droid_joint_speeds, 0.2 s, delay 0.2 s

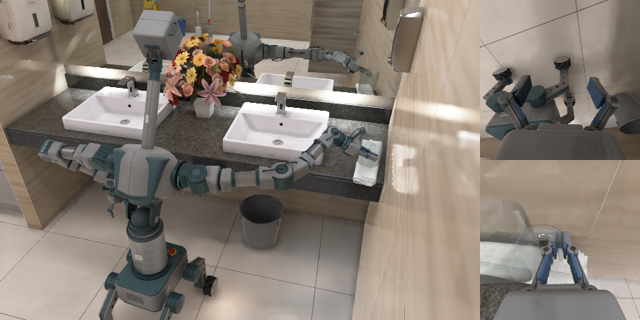R joints -45 102 84 56 28 -69 67, 507 -907 909, 13 -91 -40, -99 -12 -5, 8. L joints 42 86 -79 140 34 -59 -33, 233 333 442, 0 0 -100, 97 -23 0, 96. Torso joints 74. Base. Camera -1026 -830 1842, 78 28 -56, 34 -94 0

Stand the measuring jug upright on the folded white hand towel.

[0.04, 0.02, 0.00, -0.04, 0.00, 0.00, -0.04, 1.00, 0.00, 0.00, 0.00, 0.00, 0.00, 0.00, 0.00, 0.00, 0.000, 0.000, 0.000, 0.00]
